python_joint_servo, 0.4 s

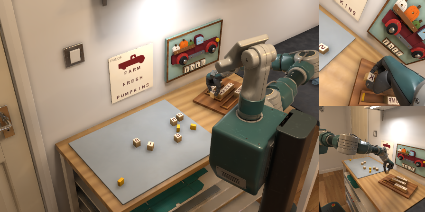R joints 70 95 -87 102 69 -44 33, 447 -505 96, -7 0 -100, 96 -27 -7, 12, tips 15 27 124, 15 63 125, 7 45 62, -10 44 56, -22 42 51. Torso joints 687. Base. Camera -325 937 1220, 48 -64 -60, -80 -61 0
arm.servo_j([1.230, 1.666, -1.522, 1.788, 1.197, -0.773, 0.582])
arm.gripper.move(0.012)
arm.move_thumb(0.015, 0.027, 0.124)
arm.move_index(0.015, 0.063, 0.125)
arm.move_middle(0.007, 0.045, 0.062)
arm.move_ring(-0.010, 0.044, 0.056)
arm.move_little(-0.022, 0.042, 0.051)
torso.move(0.687)
base.move(0.000, 0.000, 0.000)

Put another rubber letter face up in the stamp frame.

arm.servo_j([1.279, 1.758, -1.608, 1.519, 1.785, -0.700, -0.298])
arm.gripper.move(0.000)
arm.move_thumb(0.016, 0.041, 0.120)
arm.move_index(0.017, 0.050, 0.120)
arm.move_ring(-0.010, 0.044, 0.055)
arm.move_little(-0.022, 0.042, 0.050)
torso.move(0.686)
